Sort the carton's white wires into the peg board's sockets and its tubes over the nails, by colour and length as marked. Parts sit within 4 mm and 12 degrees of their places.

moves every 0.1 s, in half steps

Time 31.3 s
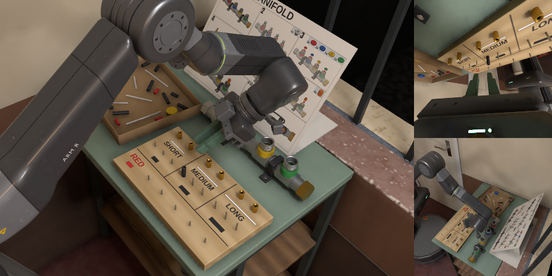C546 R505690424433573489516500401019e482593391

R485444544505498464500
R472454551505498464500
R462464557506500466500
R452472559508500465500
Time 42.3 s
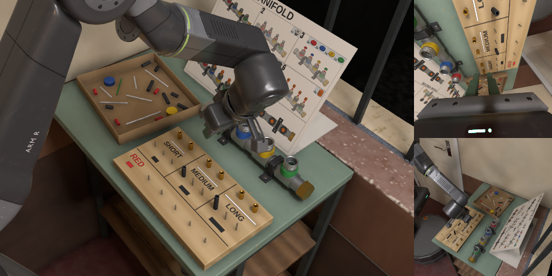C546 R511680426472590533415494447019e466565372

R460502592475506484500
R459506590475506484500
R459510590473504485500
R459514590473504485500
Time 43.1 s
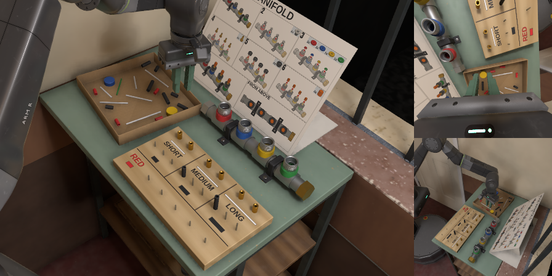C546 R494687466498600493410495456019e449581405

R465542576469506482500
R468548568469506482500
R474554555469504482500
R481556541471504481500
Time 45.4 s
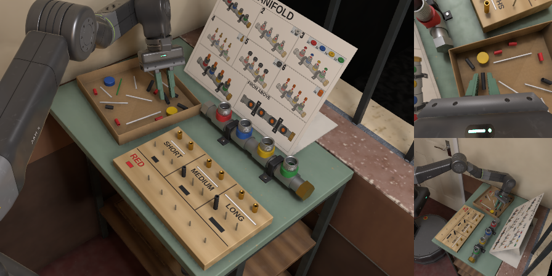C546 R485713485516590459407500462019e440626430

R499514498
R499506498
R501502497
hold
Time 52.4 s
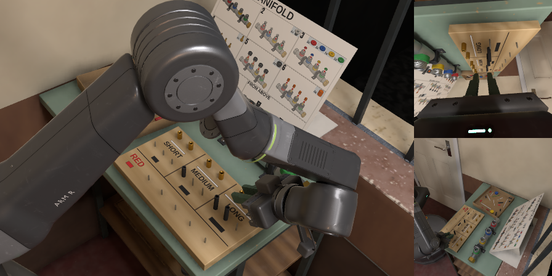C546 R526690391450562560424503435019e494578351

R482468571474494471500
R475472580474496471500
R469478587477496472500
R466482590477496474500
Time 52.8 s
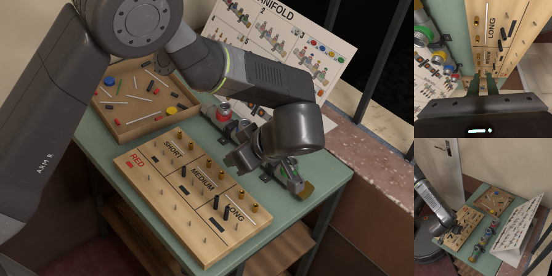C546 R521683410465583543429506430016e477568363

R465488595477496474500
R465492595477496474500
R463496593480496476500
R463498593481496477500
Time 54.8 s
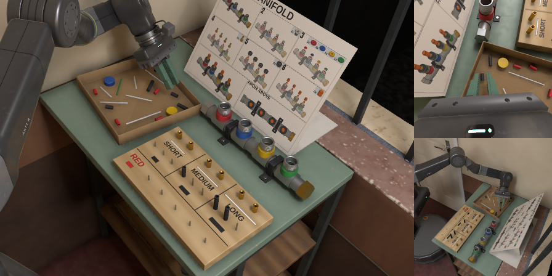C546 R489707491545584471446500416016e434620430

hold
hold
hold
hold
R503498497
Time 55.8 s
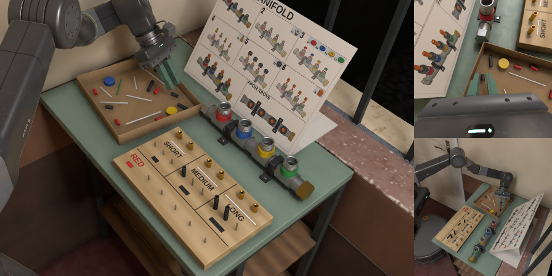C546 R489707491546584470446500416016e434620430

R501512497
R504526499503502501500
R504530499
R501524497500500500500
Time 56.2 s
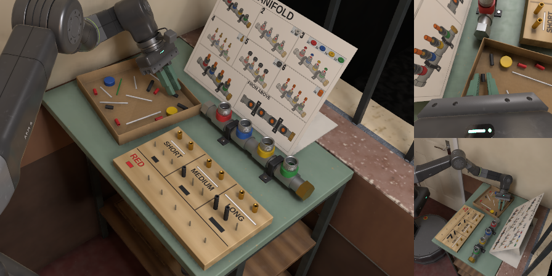C546 R490712491545584471445500417016e434623431

R499514498
R499506498
hold
hold
R499500498500500500484
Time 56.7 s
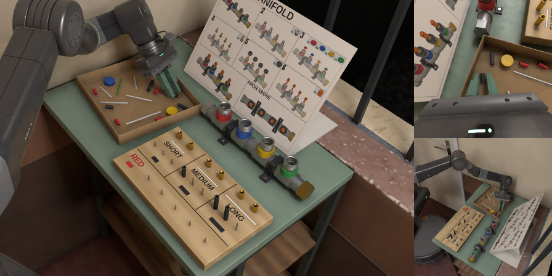C546 R490714491545584470445500416016e434625431

hold
R501498497
hold
hold
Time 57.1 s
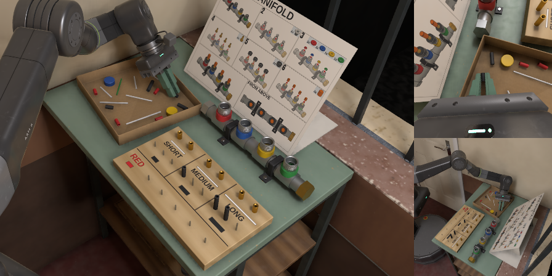C546 R490714491545584470445500416009e434625431

hold
hold
R499492498499496503500
R499484496495492508500
R499480492490486512500
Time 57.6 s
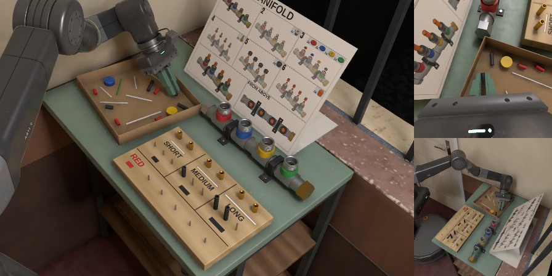C546 R490712491543585470449495414009e435624431

R500480489487478516500
R499480487484476519500
R499480485483476522500
R497482482483474522500
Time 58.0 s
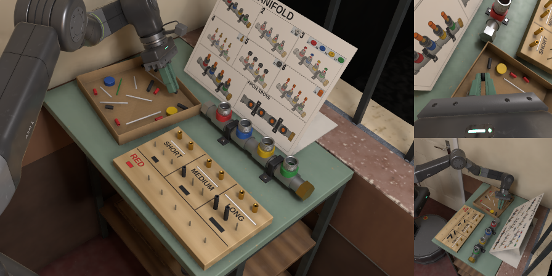C546 R489708489537587467468478408009e436621430

R498480477482474520500
R497480475482474520500
R496482474483474522500
R494484472483476522500
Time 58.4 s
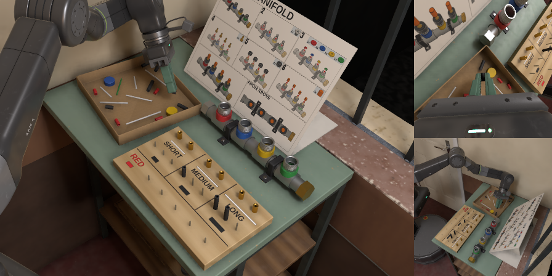C546 R489705484530587462492462408009e438617429

R496484472482476520500
R495484470482474520500
R494486466483474522500
R494486466483474522500
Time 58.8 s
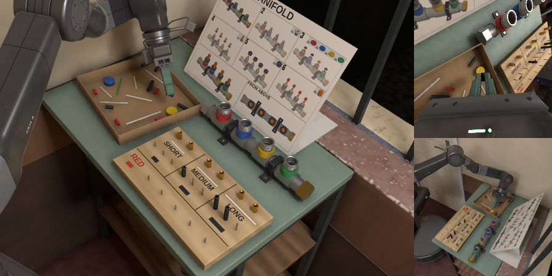C546 R487702478525586456514452414009e439613427

R495488465483474522500
R495488464482476520500
R494490462482476520500
R492490462483474522500
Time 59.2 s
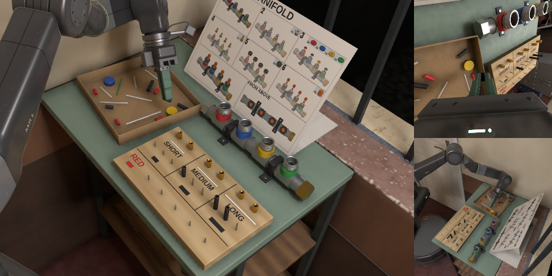C546 R486700469520583448542444428009e439610425

R492490462483474522500
R493490464482474520500
R493492464482474520500
R492494462482474520500
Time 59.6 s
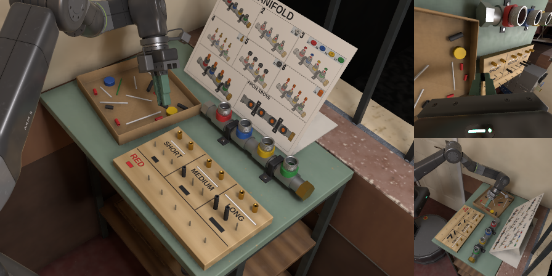C546 R484698462519578441564444447009e439606424

R494494462482474520500
R493496464483476522500
R494496466483476522500
R494498466482474520500
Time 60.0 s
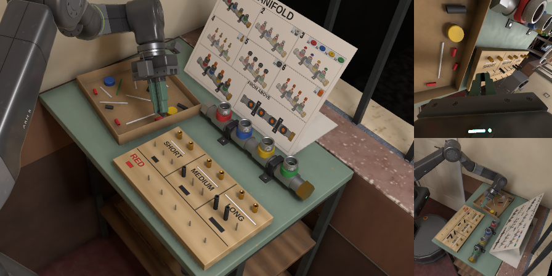C546 R483698454519573434581450468009e439604423

R494498466484474519500
R494498468484474521500
R495500470483474522500
R494502472482474520500
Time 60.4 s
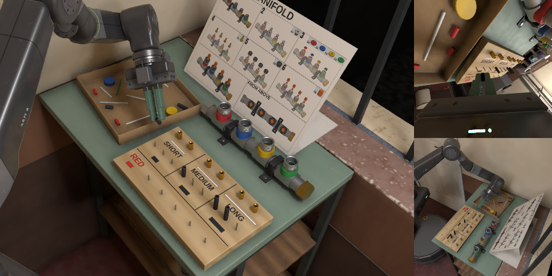C546 R482698447522567429592462492009e438603423

R494504474482474520500
R494504474482474520500
R495504476482476520500
R497506480482474520500
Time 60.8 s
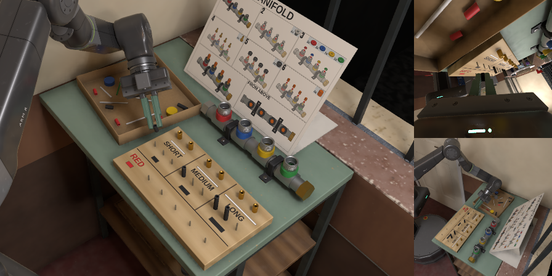C546 R481699442526560425596477515009e436603423

R498508484483474522500
R498508488484474521500
R498508490484476519500
R497508493487480516500
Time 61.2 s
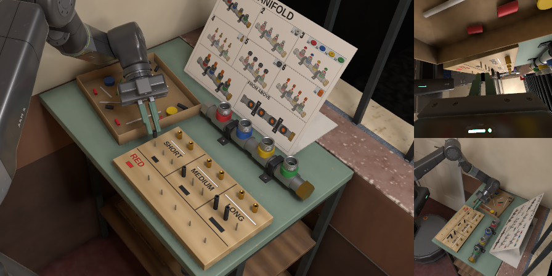C546 R480701440532556423594493534009e435605424

R498508494490486512500
R500504496496492506500
hold
R499498498500500500500
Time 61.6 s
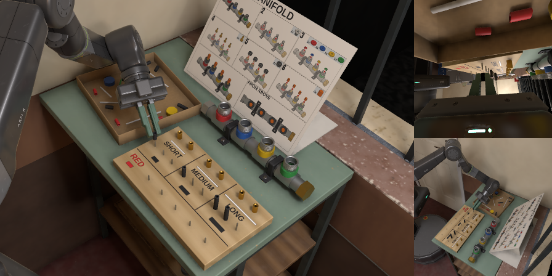C546 R480702440534554423592500540009e434606425

hold
hold
R501502497
R501508497
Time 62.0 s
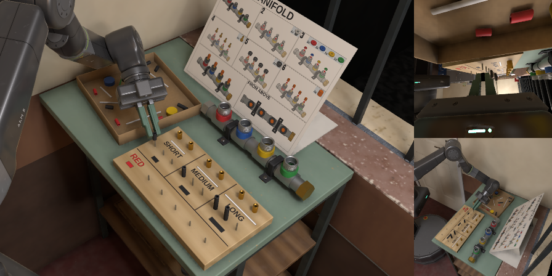C546 R480703440534554423592500540009e434606425

R501510497
R499512498
R499514498
R499516498
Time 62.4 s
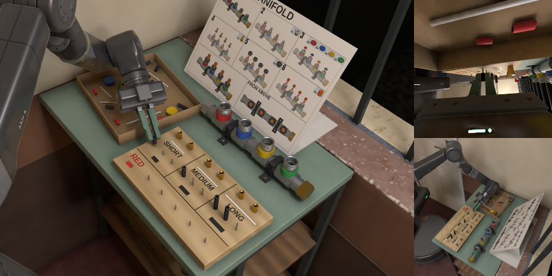C546 R480706440534554423592500540009e434608426

R501516497
R501512497500500500510
hold
hold
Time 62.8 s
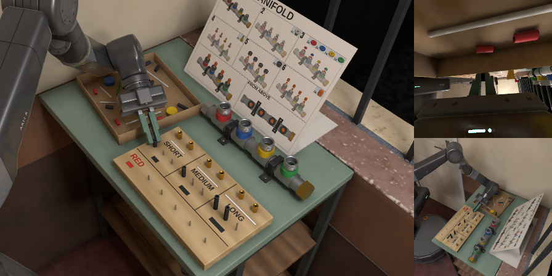C546 R480708440534554423592500540009e434610427

hold
hold
hold
R498496501
R495484510
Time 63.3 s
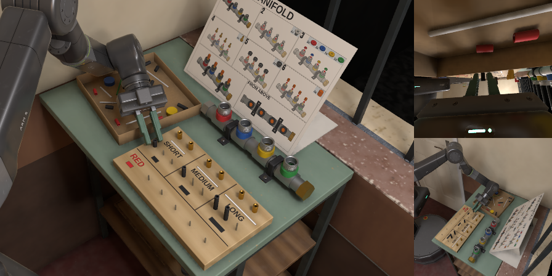C546 R480708440534554423592500540019e434610427

R491468523
R485450538503500501500
R479438553507502502500
R482438558518506502500
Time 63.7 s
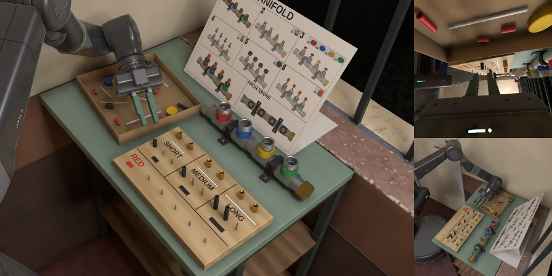C546 R477698448533556424592500540019e432608426

R484444560529510502500
R486450559533512502500
R488456558533512502500
R490462557533512502500
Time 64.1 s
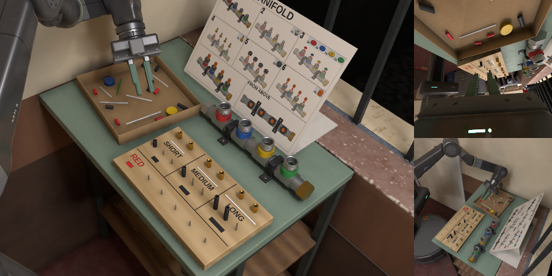C546 R473687462526573436595493531019e430601423

R492468557534512504500
R495476555534512504500
R497480553534512504500
R496486551535512502500
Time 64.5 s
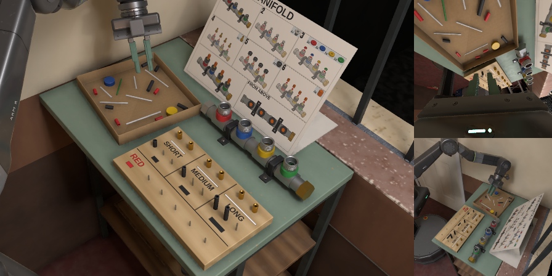C546 R472681475519587455597489520019e431596421

R498492550535512502500
R499498548534512504500
R500502545534512504500
R500510540534512504500
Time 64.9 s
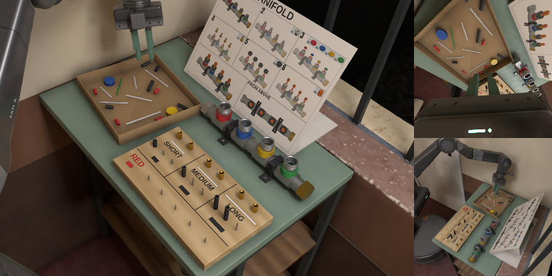C546 R471681486514596477599488507019e432593419

R502516538536512504500
R502520538535512502500
R502524533535512502500
R502532529534510504500
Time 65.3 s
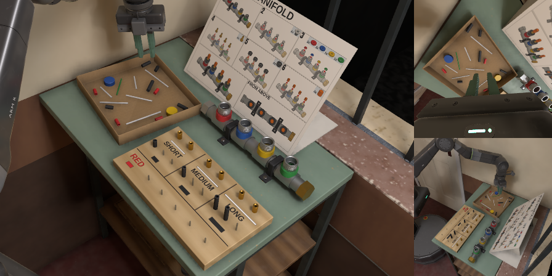C546 R472686495510599502599490495019e433589416

R504536526534510504500
R504540522535512502500
R504544516535512502500
R502550512534512504500
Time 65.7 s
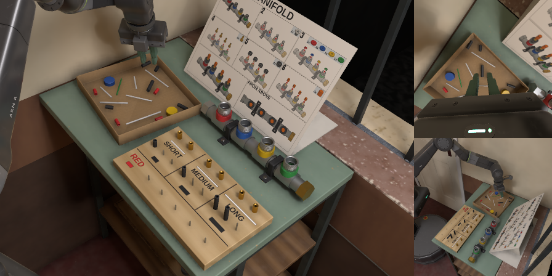C546 R472694500510597523599494485019e435588415

R501554508531512503500
R501552504522508502500
R500542500513504501500
R499524498
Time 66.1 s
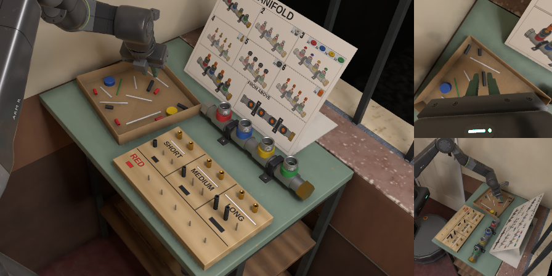C546 R473705502510591541597500477019e436591416

R499506498502500499500
hold
hold
R502514499
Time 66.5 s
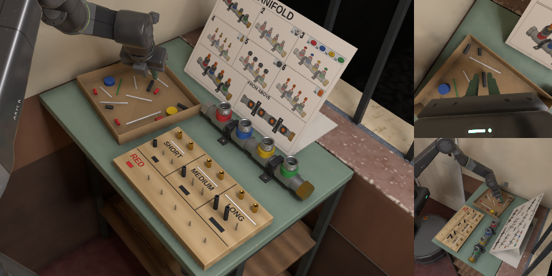C546 R473707502510590542597500477019e436591417

R504526499
R502528499
R499522498
R499516498
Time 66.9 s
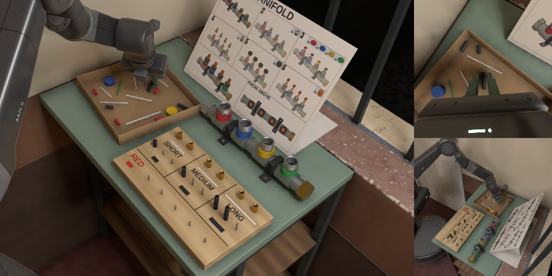C546 R473713502510590542597500477019e437595419

R501506497
R501502497
hold
R500498500500500500481
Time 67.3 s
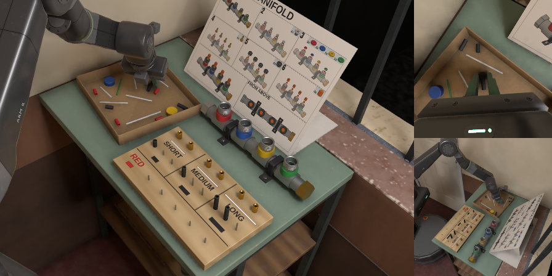C546 R473715502510590542597500477019e437596419

hold
R499498498
hold
hold
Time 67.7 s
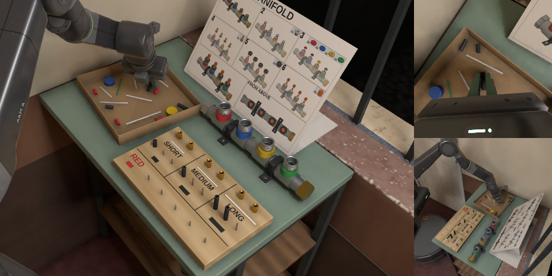C546 R473715502510590542597500477009e437596419

hold
R501496497
R502480495
R503464490501502502500
